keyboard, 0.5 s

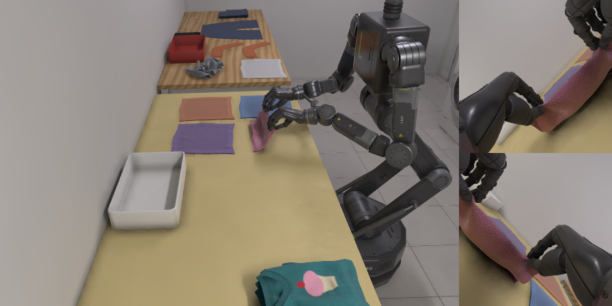R 145 737 1539, -72 70 -3, -66 -69 -28, 0, tips 14 39 125, 22 50 126, 8 52 127, -13 47 122, -28 49 109. L 151 736 1367, -72 70 -2, 68 69 -24, 0, tips 17 -36 125, 22 -52 126, 7 -51 127, -13 -47 121, -28 -49 109. Base. Camera 823, -1 53 85, 100 3 0

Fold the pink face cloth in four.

R> d42 f35 w1 L> d42 f34 w1 x1
